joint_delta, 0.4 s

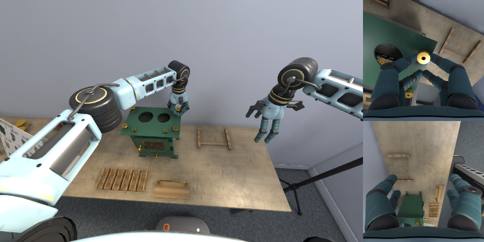R joints 99 63 -96 108 -84 90 44, 456 -270 382, -1 2 -100, -100 -1 1, 101, tips 19 -59 131, 19 59 131, -19 59 131, -19 -59 131. L joints 86 3 -94 45 -91 84 -28, 596 45 301, 1 1 -100, 34 -94 -1, 18, tips 19 17 131, 19 -17 131, -19 -8 128, -19 5 127. Torso joints 847. Base. Camera 132 3 782, 64 4 -77, 6 -100 0

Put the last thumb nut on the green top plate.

R500499500500500500501501t500500500i500501500m500500500r500499500 L497498499495499497497485t500491497i500516494m500505498r500495498 B500500500
